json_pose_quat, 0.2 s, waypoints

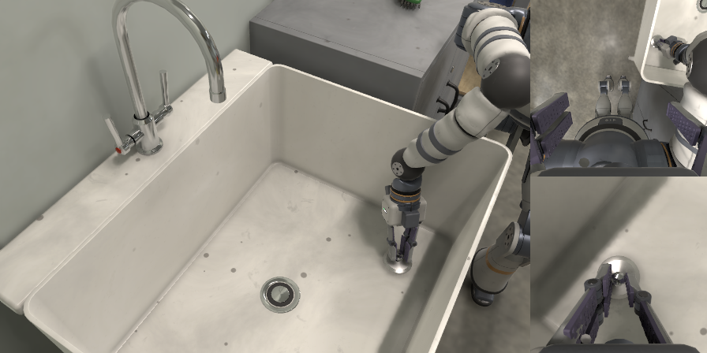R 391 -249 42, 28 17 -95, 52 -85 0, 19. L 279 -32 525, 0 0 -100, 0 -100 0, 120. Camera 1073 -297 995, -61 -26 -75, -38 93 -1
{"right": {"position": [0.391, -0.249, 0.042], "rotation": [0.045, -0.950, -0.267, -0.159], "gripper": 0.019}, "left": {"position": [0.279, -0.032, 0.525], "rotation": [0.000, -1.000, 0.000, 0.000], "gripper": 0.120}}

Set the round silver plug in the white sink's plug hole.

{"right": {"position": [0.395, -0.253, 0.058], "gripper": 0.000}}
